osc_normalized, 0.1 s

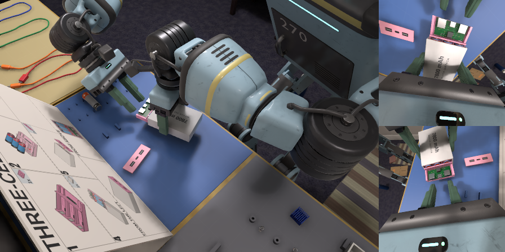R 549 -134 47, -34 62 -70, 87 49 1, 30. L 498 -43 51, 0 0 -100, -87 -50 0, 74. Camera 731 326 595, -37 -48 -80, -82 57 4

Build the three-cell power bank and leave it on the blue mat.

[-0.012, 0.022, 0.000, 0.000, 0.000, 0.000, 0.46, 0.000, 0.000, 0.000, 0.000, 0.000, 0.000, -0.20]
